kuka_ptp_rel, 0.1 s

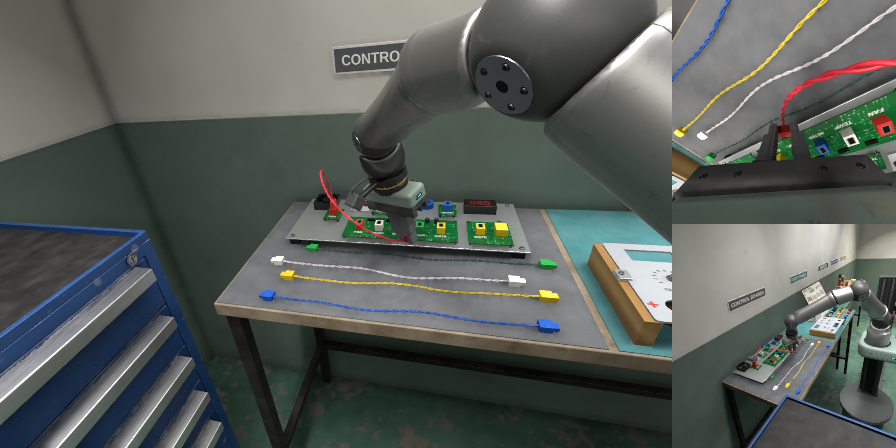R joints 19 47 -39 82 14 62 65, 433 -436 61, -22 -13 -97, 85 -51 -13, 17. Torso joints 430. Base. Camera 384 162 438, 27 -83 -49, -96 -25 -10

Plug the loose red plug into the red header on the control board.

PTP_REL {A1 0.03, A2 -0.13, A3 -0.16, A4 -0.56, A5 -0.08, A6 0.74, A7 0.23}
GRIP(0.0)
